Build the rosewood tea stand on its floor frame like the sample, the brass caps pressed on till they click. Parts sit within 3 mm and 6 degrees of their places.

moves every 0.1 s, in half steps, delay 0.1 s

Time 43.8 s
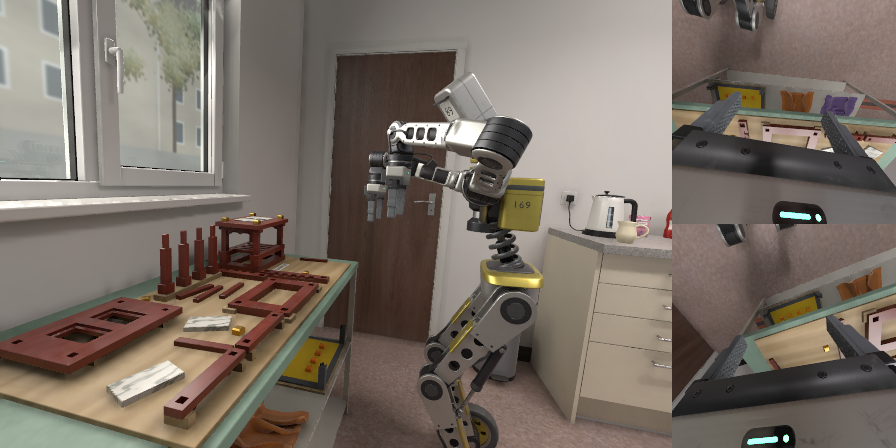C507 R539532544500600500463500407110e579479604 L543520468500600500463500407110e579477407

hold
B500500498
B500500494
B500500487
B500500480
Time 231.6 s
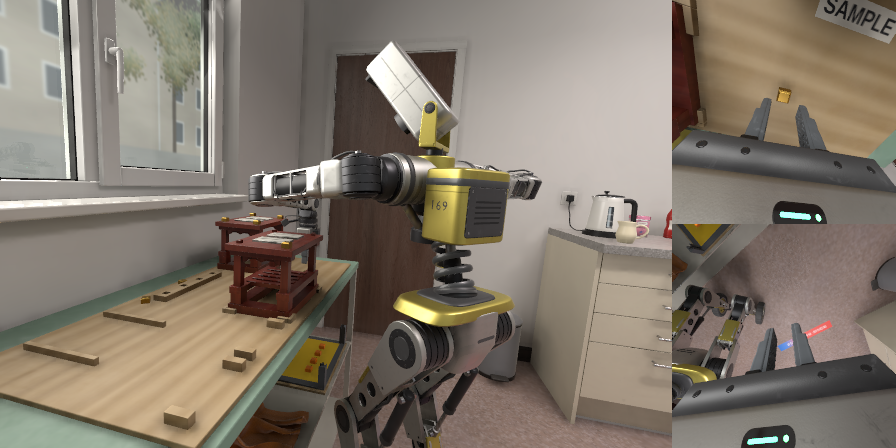C507 R603532557499600500556501583022e669494533 L478576538500600500521500598035e452508472

L500518500
hold
hold
hold
L500510500
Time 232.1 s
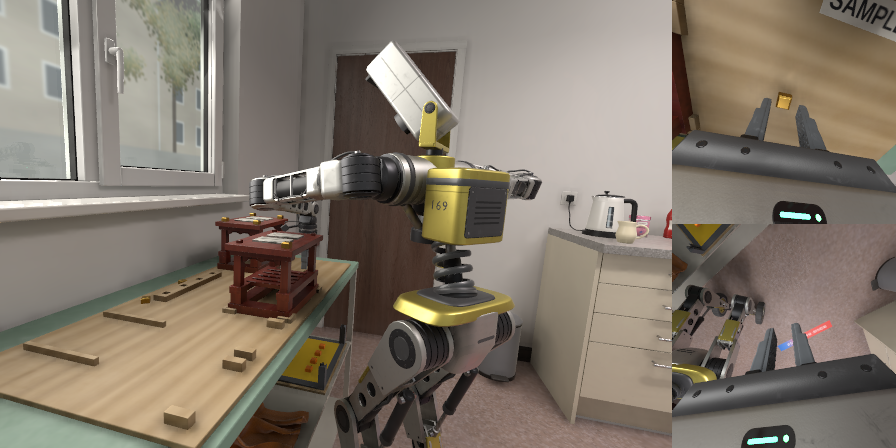C507 R603532557499600500556501583022e669494533 L478579538500600500521500598035e453511472

L498522499501502498500
L500528500
L500524500
L500518500
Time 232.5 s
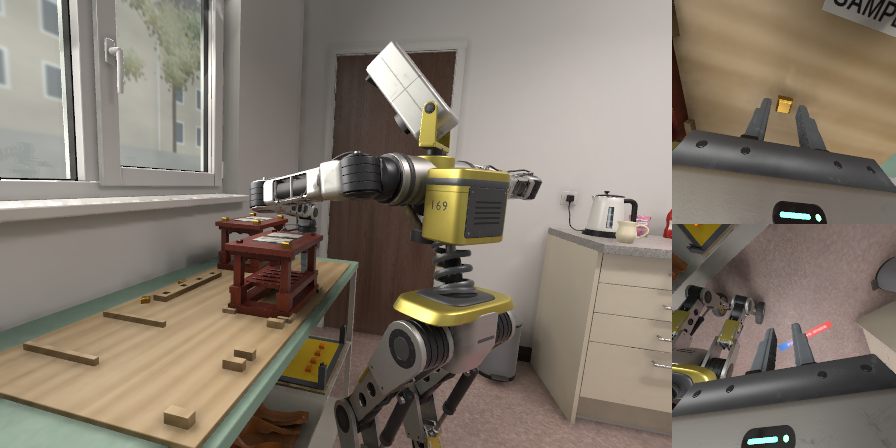C507 R603532557499600500556501583022e669494533 L478583538501600500522499598035e453512472

L500512500
L500506500
hold
hold
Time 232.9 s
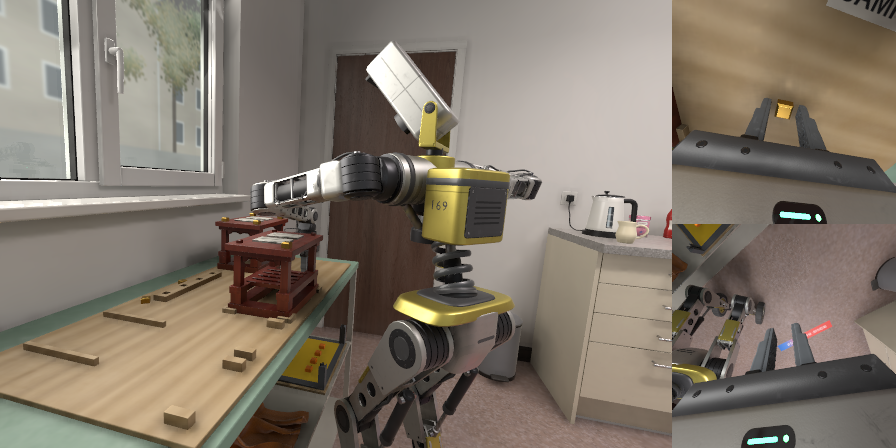C507 R603532557499600500556501583022e669494533 L478586538501600500522499598035e454514472

L500500500500500500465
hold
hold
hold
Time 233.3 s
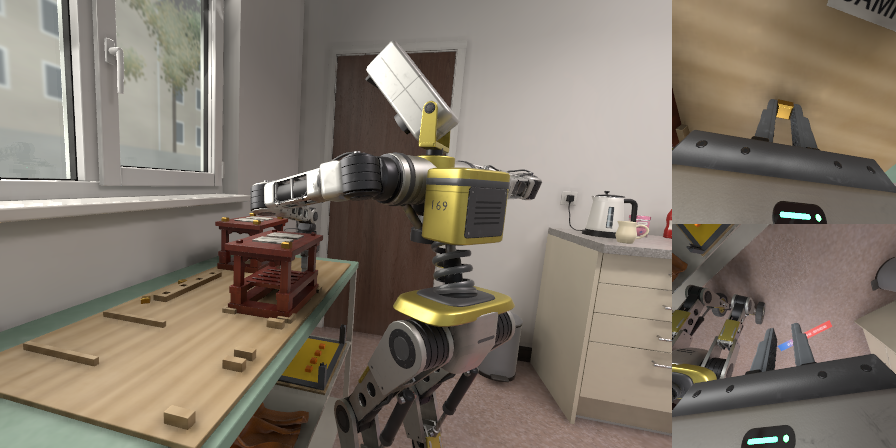C507 R603532557499600500556501583022e669494533 L478586538501600500522499598020e454514472

L500496500
L500484500
L500464500
L500438500
L502414497
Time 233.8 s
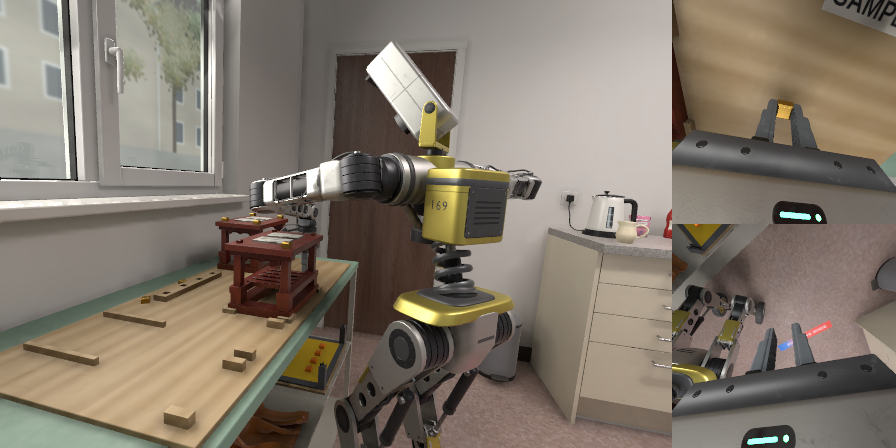C507 R603532557499600500556501583022e669494533 L478581538501600501522499598020e453512472

L515396485e484448489
L531388469e484446487
L544392449e484450480
L550400431498502499500e482452471
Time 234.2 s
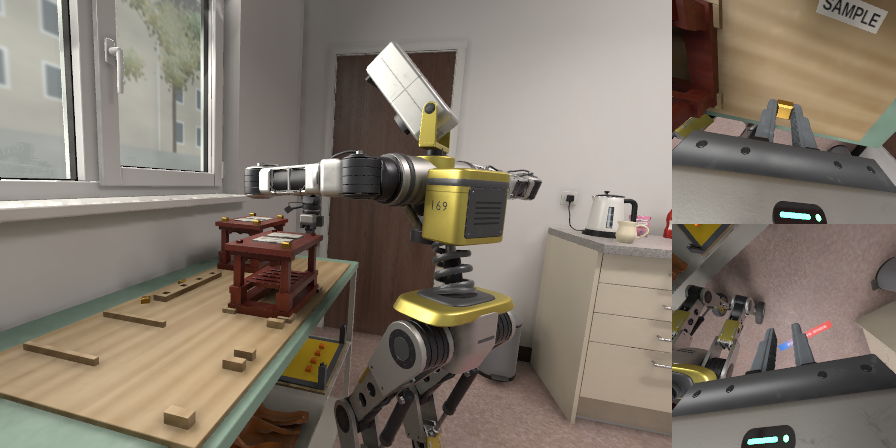C507 R603532558499600500556501583022e669494533 L484556532500600501522499598020e449500468

L544410412
L532416401498502499500
L514430393498502499500
L495448394
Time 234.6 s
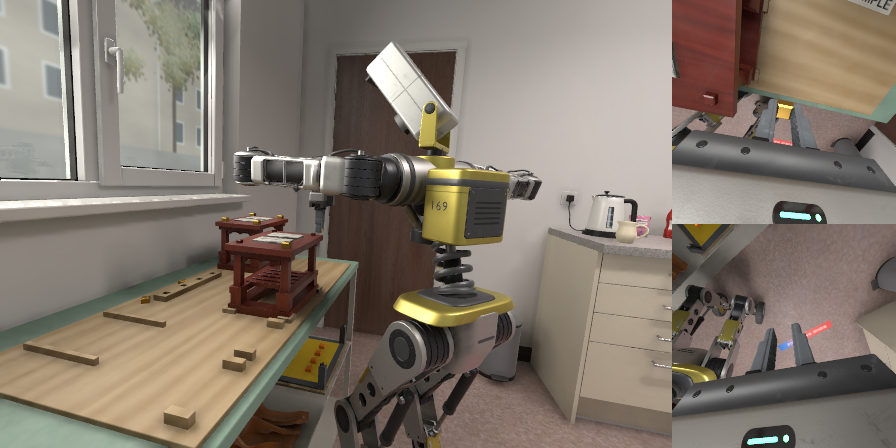C507 R603532557499600500556501583022e669494533 L490540515500600501523499597020e445494460

L483470408497502498500
L479490427
L482508454
L489518478
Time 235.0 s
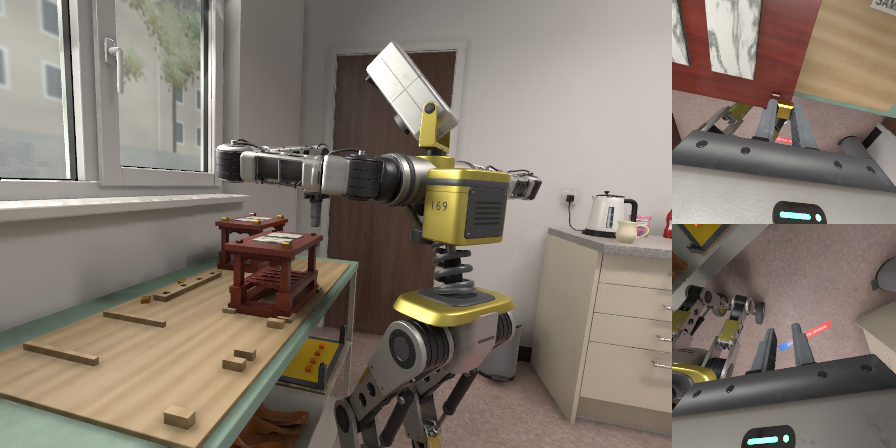C507 R603532557499600500556501583022e669494533 L486534497501600500524500597020e441492444

L497516494
hold
L500500500
hold
L500500500
L500506500501500503500
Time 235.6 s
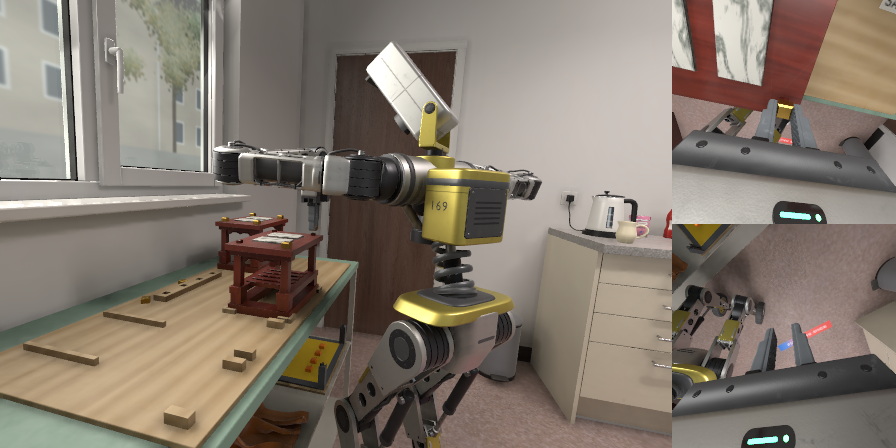C507 R603532557499600500556501583022e669494533 L486537495501600500524500597020e440493440

L500510500
L500512500
L500510500
L500510500
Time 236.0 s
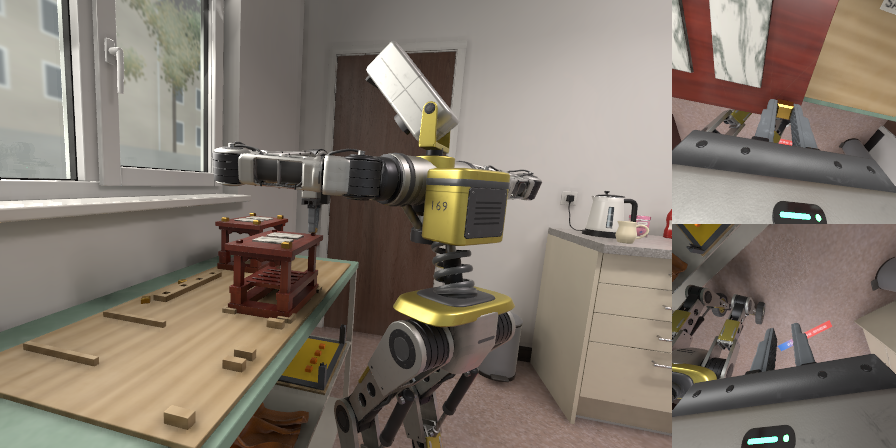C507 R603532557499600500556501583022e669494533 L485539495500600500524500597020e440494440

L501510498
L500516500
L500518500
L500522500e499504497
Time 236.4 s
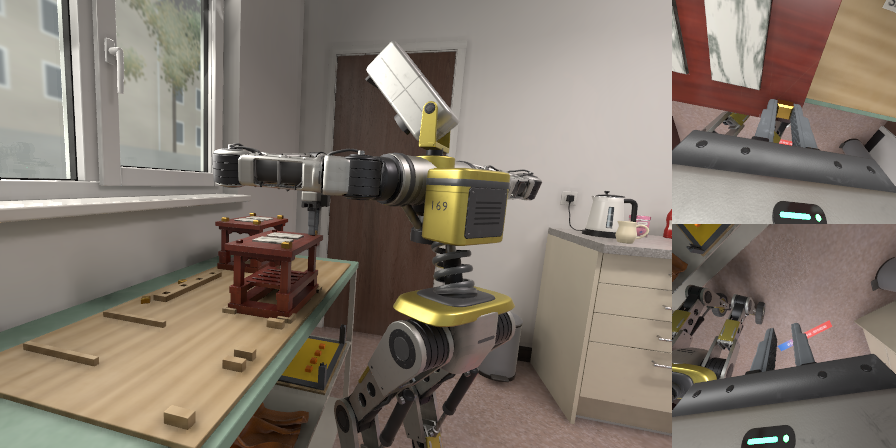C507 R603532557499600500556500583022e669494534 L486541495500600500524500597020e440495440

L498528499e501504498
L498530499
L498532499
L498534499
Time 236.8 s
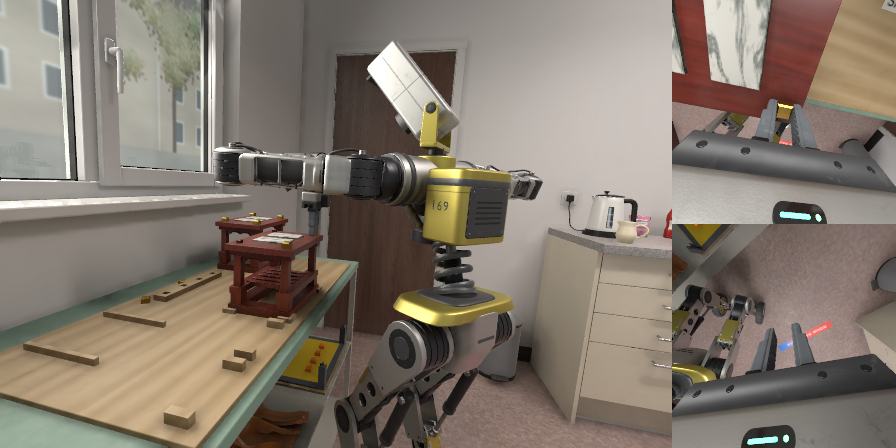C507 R603532557499600500556501583022e669494533 L486541495499600501524499597020e440494440

L498532499
L498522499
L498510499
L500502500
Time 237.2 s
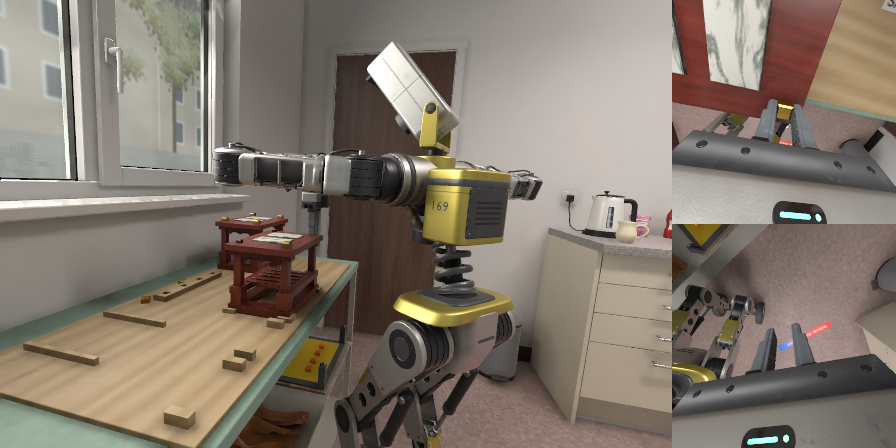C507 R603532557499600500556501583022e669494533 L486541495499600501524499597020e440494440

L501496498
L501494498
hold
hold
L500494500498500499510
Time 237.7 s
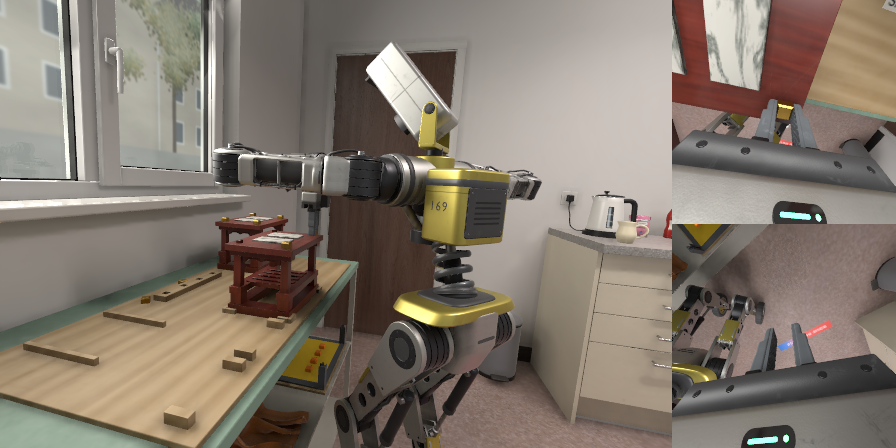C507 R603532558499600500556500583022e669494534 L486541495500600500524500597020e440494440

L500494500498500499505
hold
hold
L498496499500500500500
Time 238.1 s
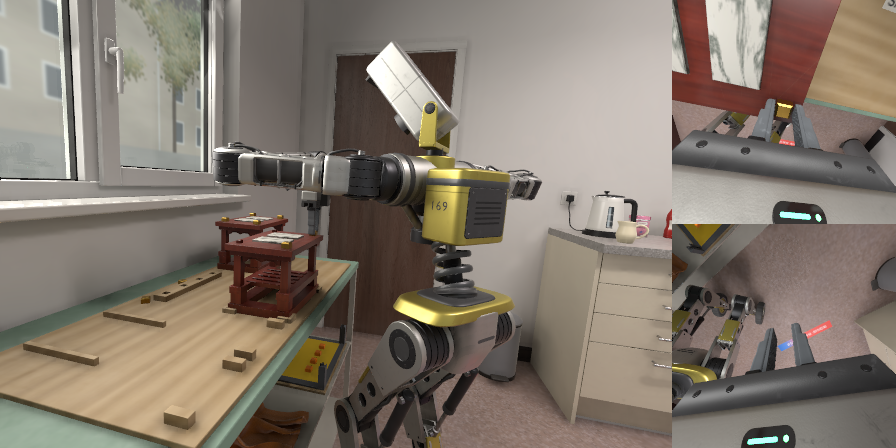C507 R603532557499600500556501583022e669494534 L486540495500600500524500597025e440494440

L497482498
L482470495501498503500
L458460486501492503500
L426464473498486503500
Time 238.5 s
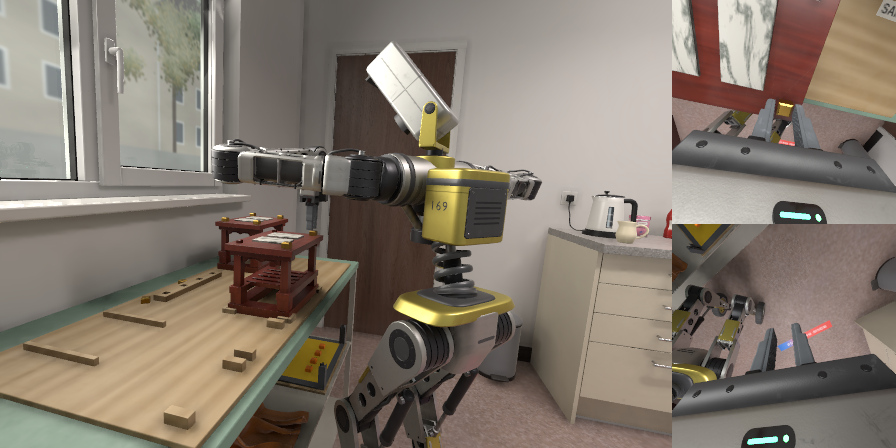C507 R603532557499600500556501583022e669494534 L483536494499600500523500597025e440492439

L397478463498482503500
L382494457497480505500
L377506454499478506500
L375516453499478506500
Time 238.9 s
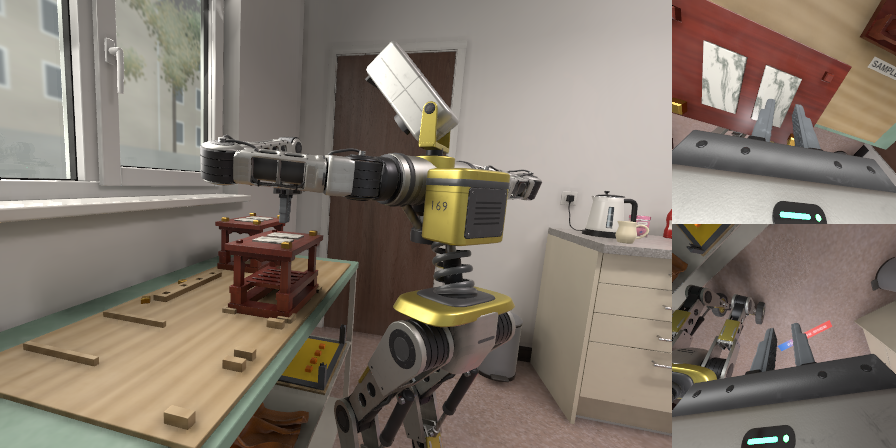C507 R603532557499600500556501583022e669494533 L461532487496600499510502600025e440493423

L375522453499478506500
L377528454498478508500
L378534455498478508500
L377540457498478508500
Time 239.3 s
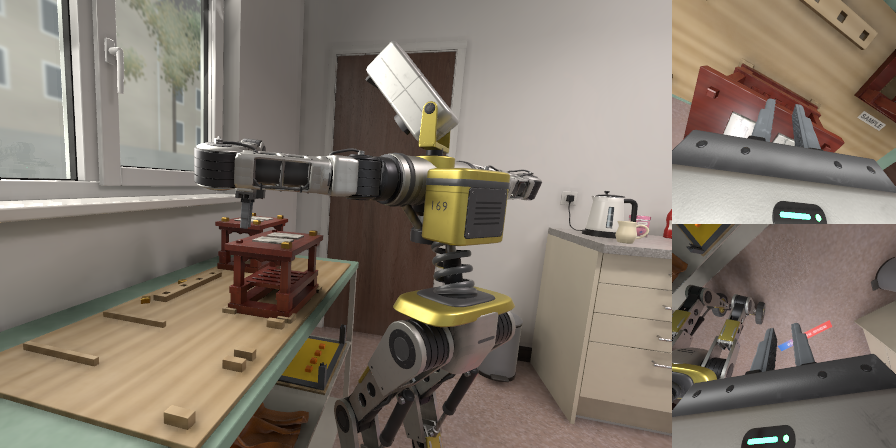C507 R603532557499600500556501583022e669494533 L434536477493600497493503600025e443495409

L379544458501480507500
L381550459501480507500
L384556458500480509500
L387562460500480509500
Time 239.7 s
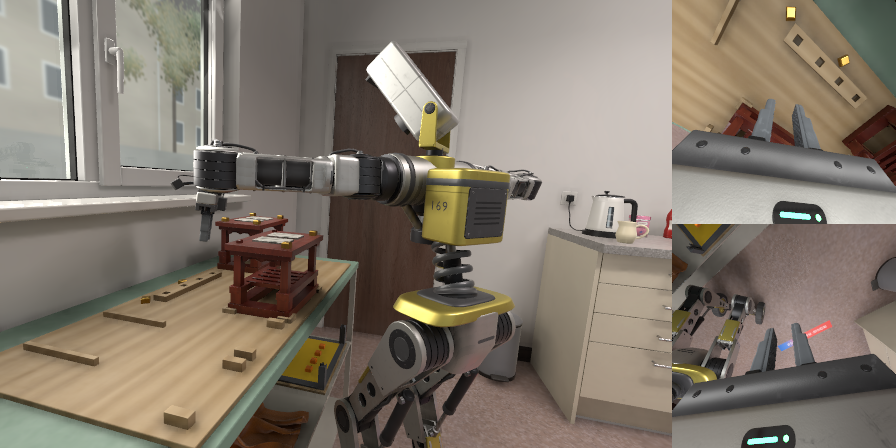C507 R603532557499600500556501583022e669494533 L409546468490599495478502597025e444497405

L391568462501482507500e490504522
L398576466501482507500e488506530
L409584470501484507500
L428584478499488506500
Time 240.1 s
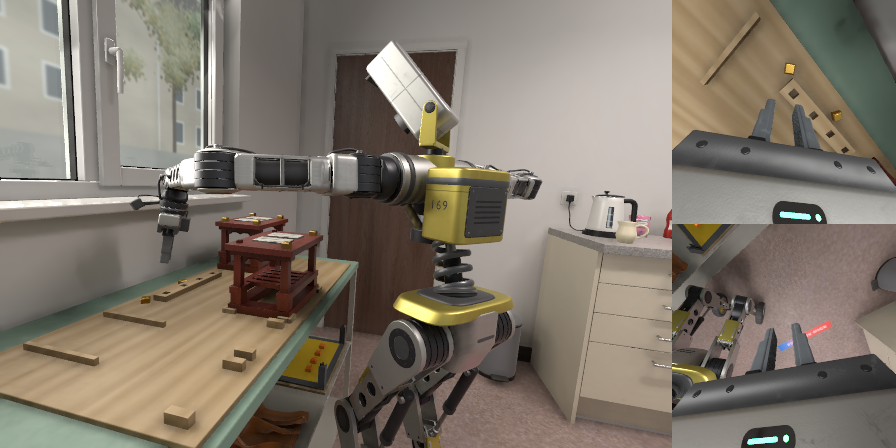C507 R603532557499600500556501583022e669494533 L387561460486599494464501593025e443498409

L450580486500492504500
L473566494
L488548500501498503500
L496528503
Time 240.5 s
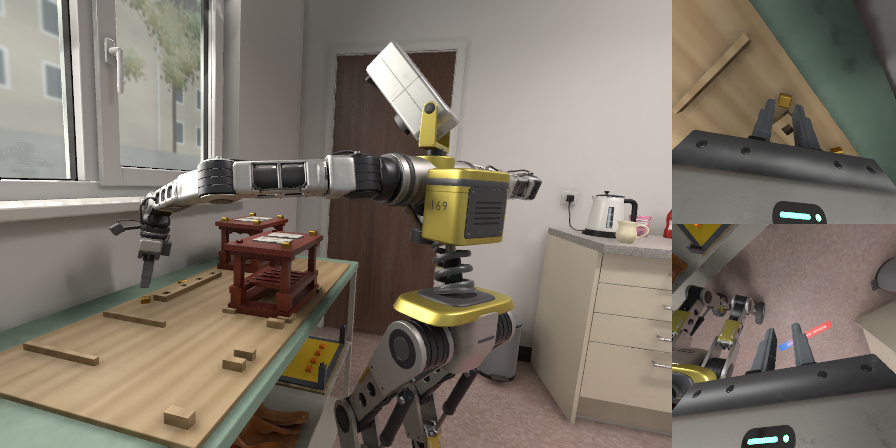C507 R603532557499600500556500583022e669494533 L377576456485599493459500591025e441503417

L499512502
hold
hold
L501512503500502500510
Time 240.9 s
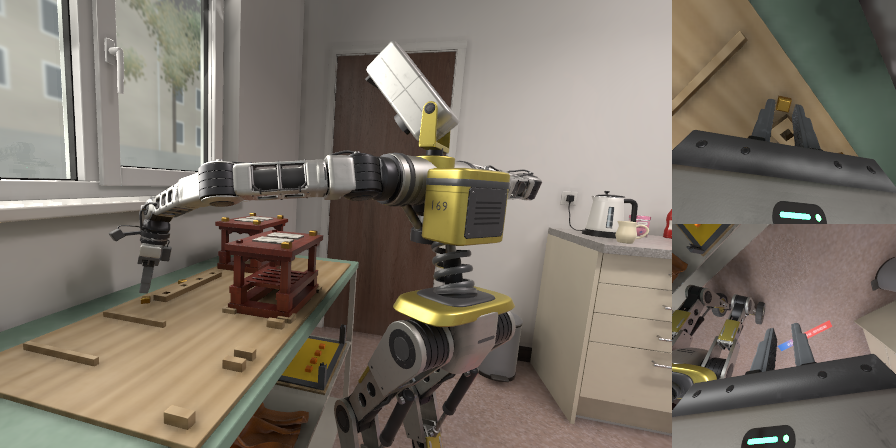C507 R603532557499600500556501583022e669494533 L377578457484598493459500591025e441504419

L501524503
L501530503
L500526500
L500520500
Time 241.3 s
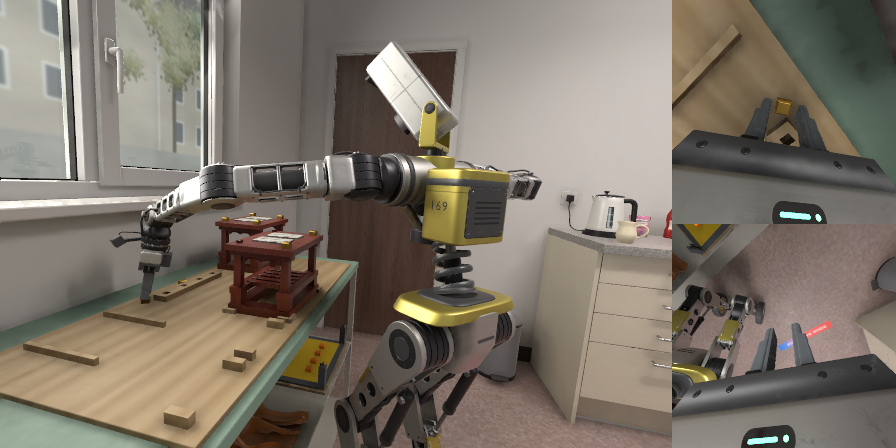C507 R603532557499600500556501583022e669494533 L377583457484598493460500592035e441506420

L500512500
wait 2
L500500500
hold
L500500500500500500465
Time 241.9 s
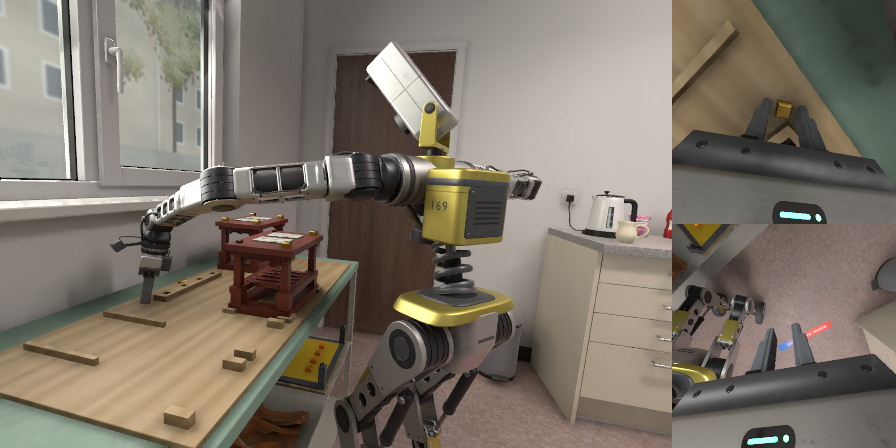C507 R603532557499600500556501583022e669494533 L377585457484598493460500592035e441507421

hold
hold
hold
L500498500
L500484500
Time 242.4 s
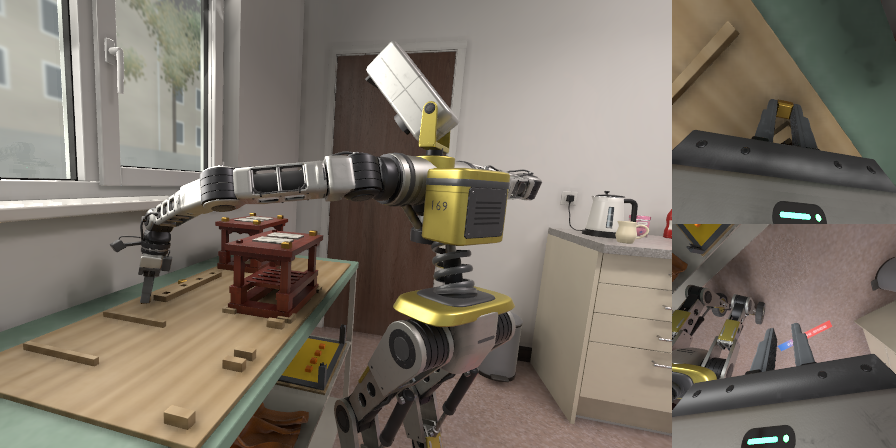C507 R603532557499600500556501583022e669494533 L377585457484598493460500592020e441507421

L500466500
L506442501500502500500
L517422498500506500500
L543408497500512500500
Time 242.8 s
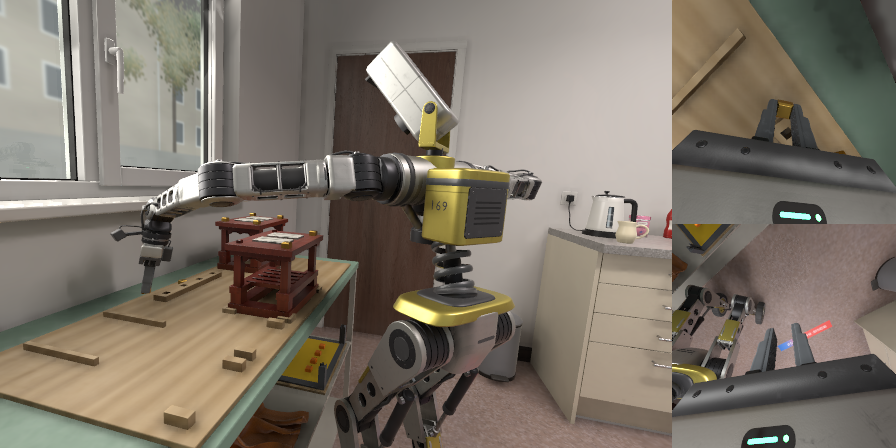C507 R603532557499600500556500583022e669494533 L378576457484598493461500592020e441504418

L566404496501520498500
L585406495501526498500
L597414494499528497500
L605424492499530497500
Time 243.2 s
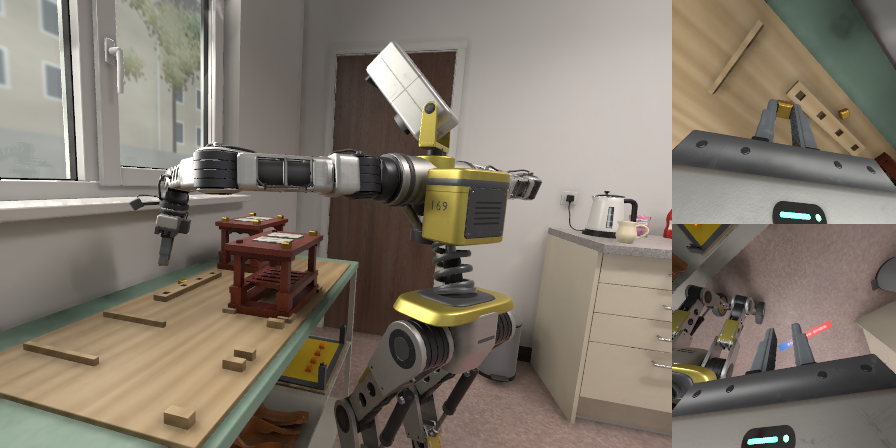C507 R603532557499600500556501583022e669494534 L393556456483598496476499597020e445498403

L610430492499532497500
L614434493499534497500e533496445
L616440494499536497500e531502453
L611452493501534498500e531504460
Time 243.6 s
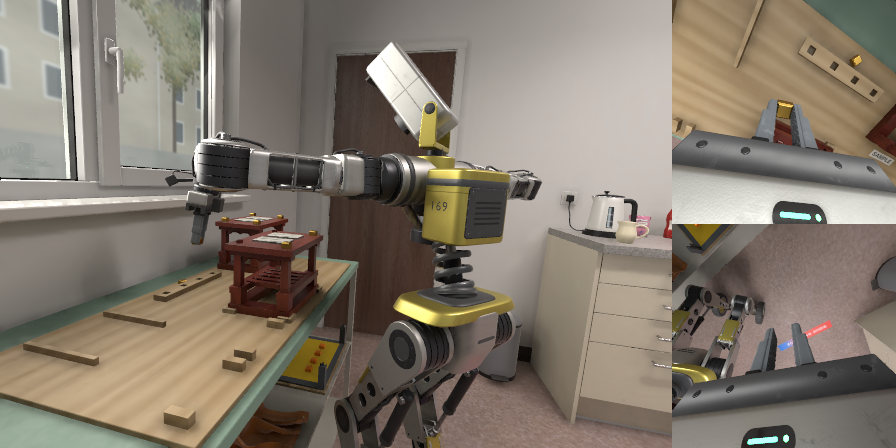C507 R603532557500600500556501583022e669494534 L416541454482598500499500600020e453495389

L604462494501532498500e526504469
L589478497499526497500e520506477
L570492498498520499500
L544508499500514500500
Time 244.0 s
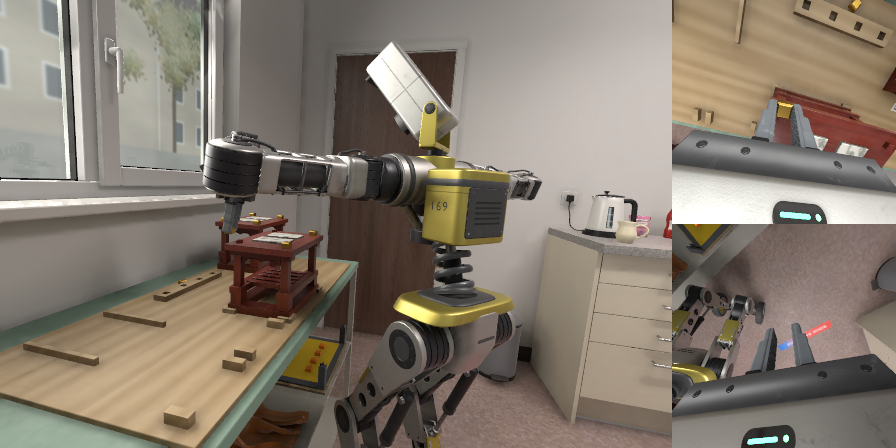C507 R603532557499600500556501583022e669494534 L436534452482598503520500598020e459496382

L523516499501508498500
L509514500
hold
hold
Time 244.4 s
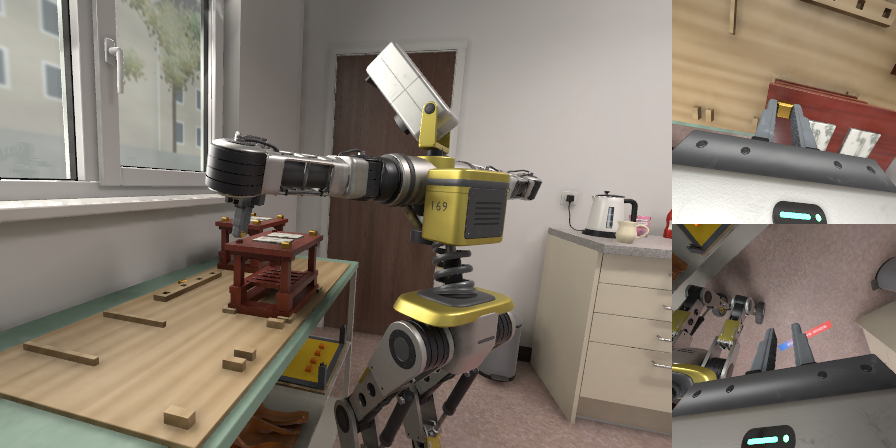C507 R603532557499600500556500583022e669494534 L441537452483598504525500597020e461496380

hold
L500504500
L500508500
L498510499
L498510499
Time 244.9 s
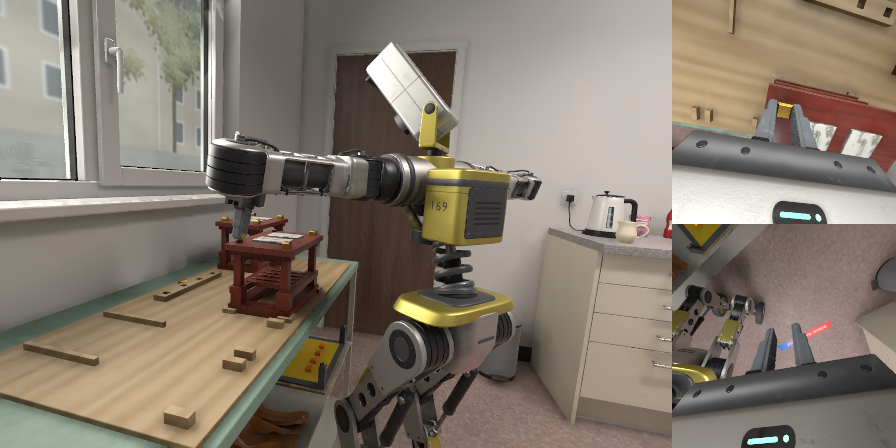C507 R603532557499600500556501583022e669494534 L441538452483598505525500597020e461496380

L500510500
L500510500
L500514500
L500518500
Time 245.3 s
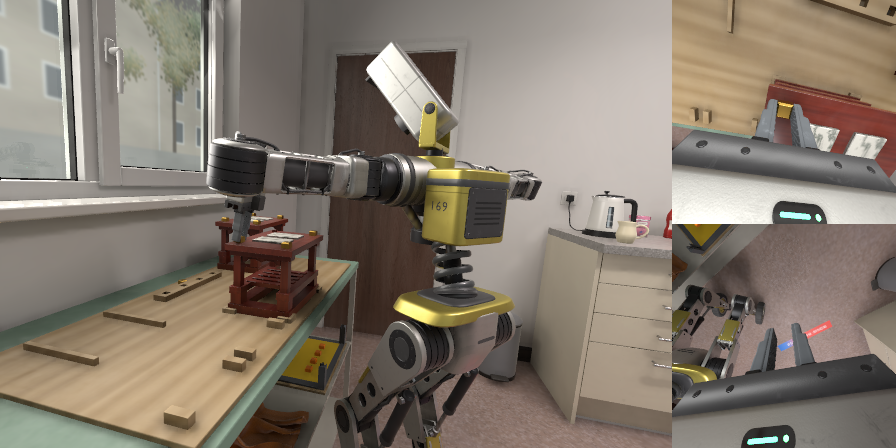C507 R603532557499600500556501583022e669494534 L441540452483598505525500597020e461496379

L500524500
L497528501
L497532501
L498534499
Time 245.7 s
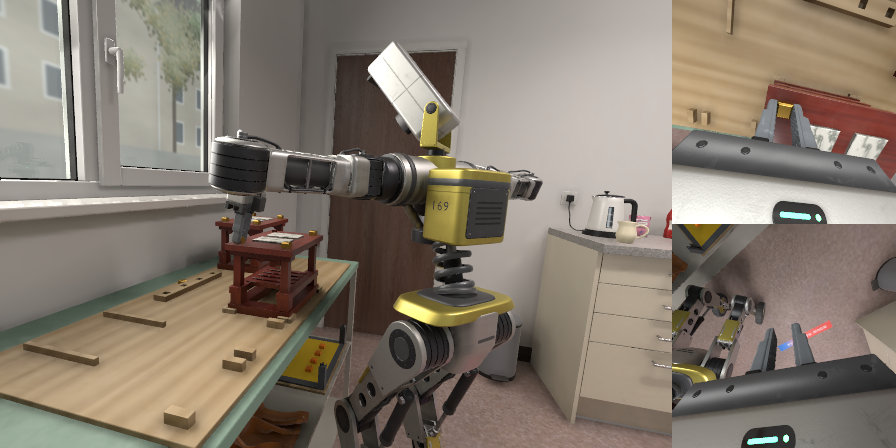C507 R603532557499600500556501583022e669494533 L441540452482598505525499597020e461496379

hold
L499532497
L499522497
L501510498
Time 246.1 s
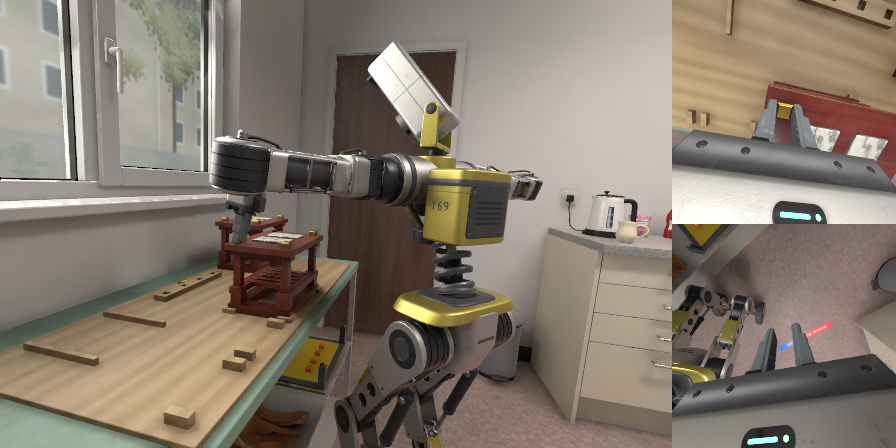C507 R603532557499600500556501583022e669494533 L441541452481598506525499597020e462496379

L501502498
L503496499
hold
hold
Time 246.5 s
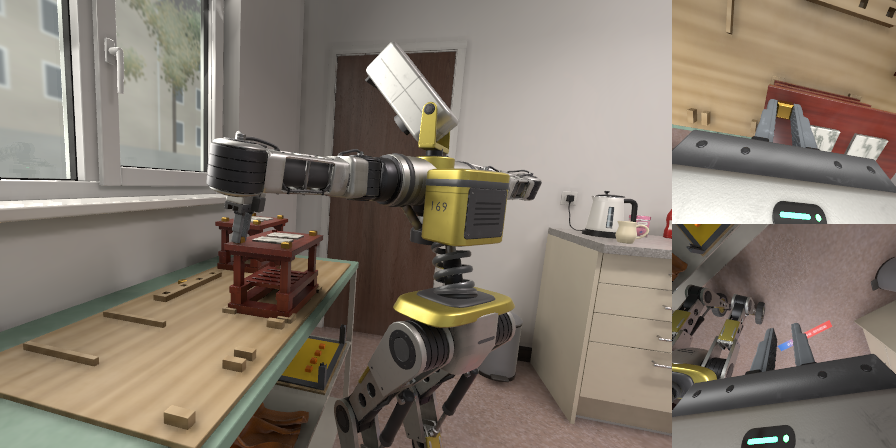C507 R603532557500600500556500583022e669495534 L441540452482598505525500597020e461496379

hold
L501496498498500499510
hold
hold
hold
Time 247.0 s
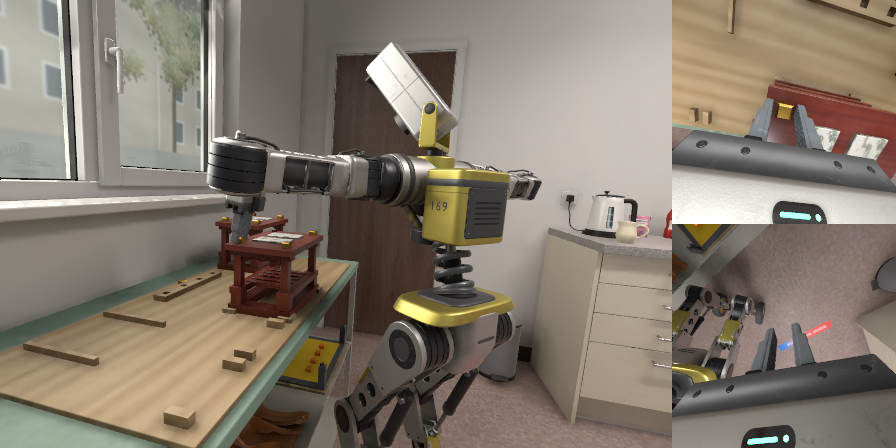C507 R603532557499600500556501583022e669494534 L441540452483598504525500597030e461496379

L500498500
L499488502
L492476502502494501500
L476470505504478500500
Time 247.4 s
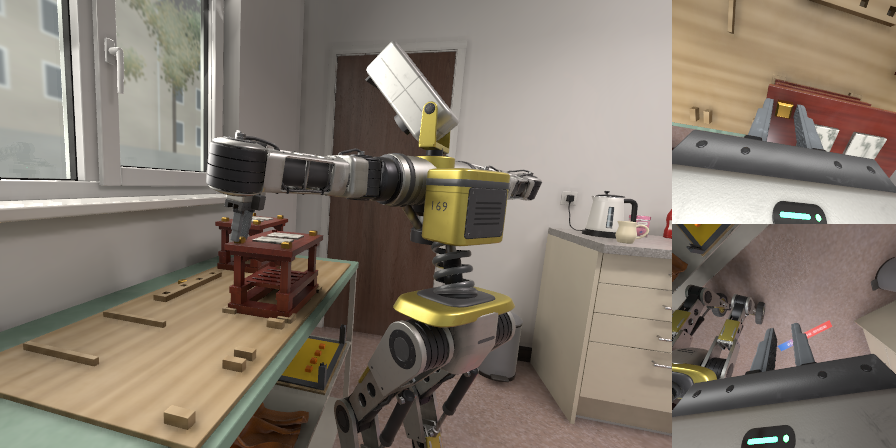C507 R603532557499600500556501583022e669494534 L441539452483598504525500597030e461496379

L460472510508460498500
L443488516512442495500
L432506519515428494500
L427522524516422495500
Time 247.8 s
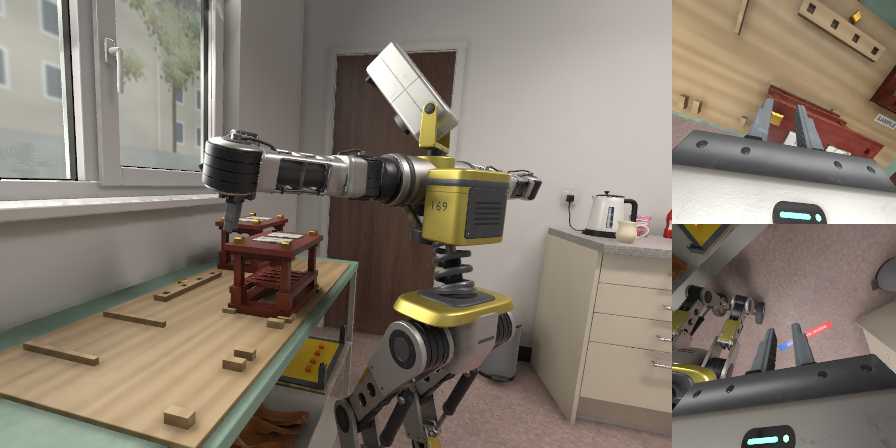C507 R603532557499600500556501583022e669494534 L433534454483598505498494600030e458495383

L430528527514422496500
L432534531514422496500
L433538534515422494500
L437542536515422494500
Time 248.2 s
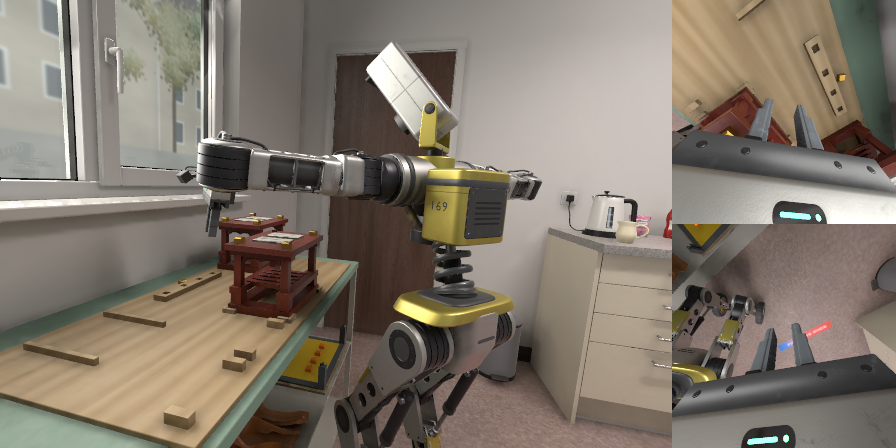C507 R603532557499600500556501583022e669494534 L418539460484599506443486581030e452495390

L439542539515422494500
L442546543515422494500
L442548546515422494500
Re500500500 L447552550515422494500e475504562
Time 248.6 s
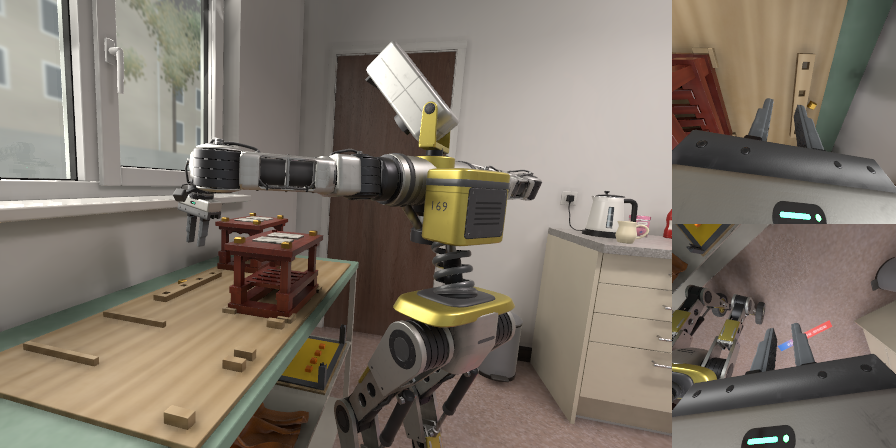C507 R603532557499600500556500583022e669494534 L405548469485599508408484535030e446497401

L449554554515422494500
L450552557515422494500
L454560557514424492500
L457560561514426492500
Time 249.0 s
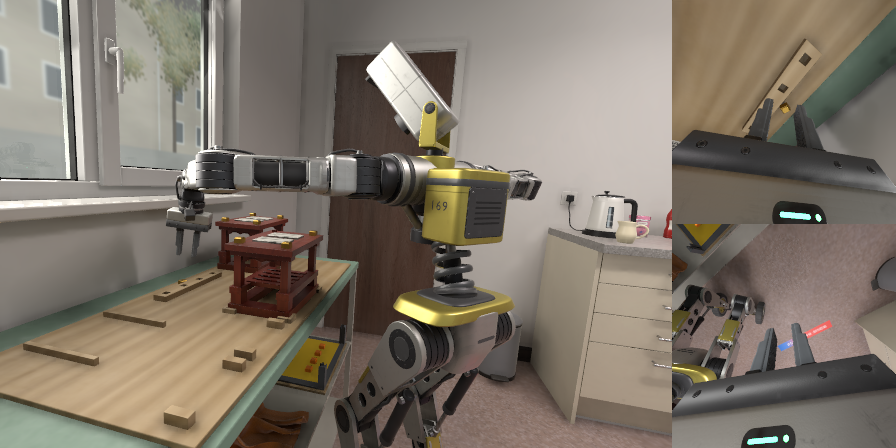C507 R603532557499600500556501583022e669494534 L394560480485599509403488477030e441499415

L461560558513430493500
L470556550510442494500
L479548538507456495500
L485538526505472498500
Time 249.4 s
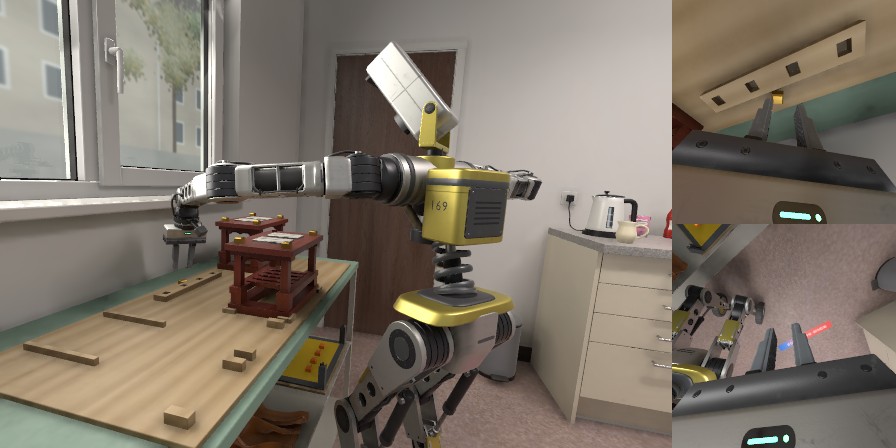C507 R603532557499600500556500583022e669494534 L386572492487599510426497433030e440505433

L491528516503484499500
L497514505
L499504502
L500500500
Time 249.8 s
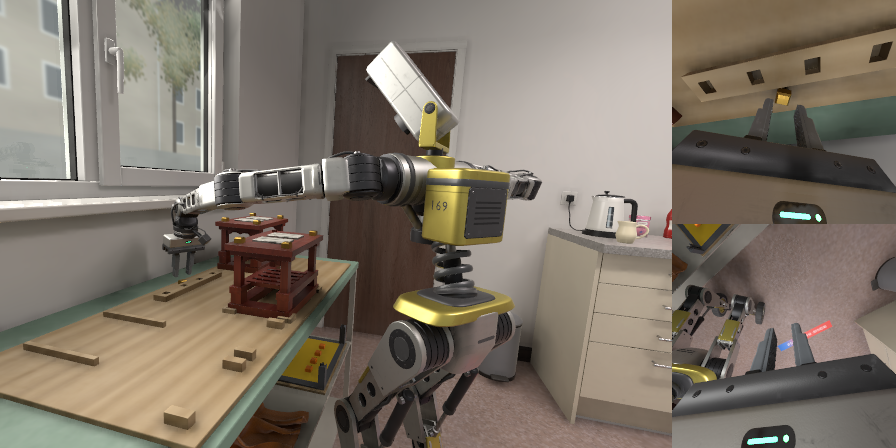C507 R603532557499600500556500583022e669494534 L384579496487599510437500423030e441508440

hold
L500500500500500500495
hold
L500502500
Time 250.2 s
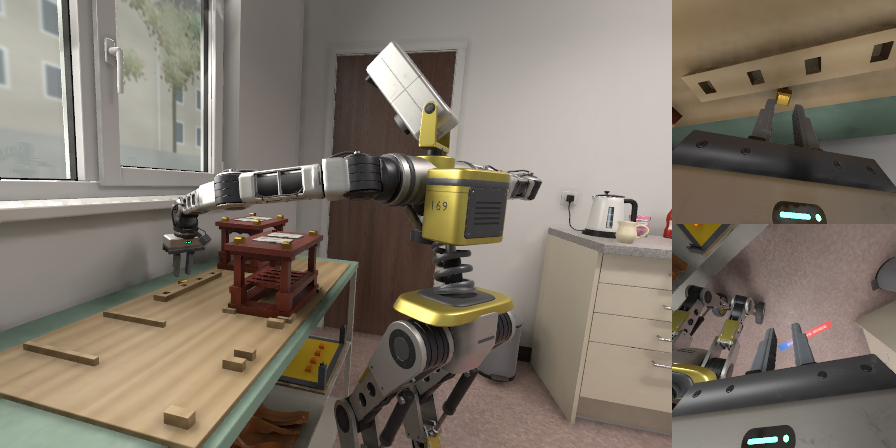C507 R603532557499600500556501583022e669494534 L384579496486599511436499423025e441508440

L502510501
L501520503502500501500
L499524502
L500520500
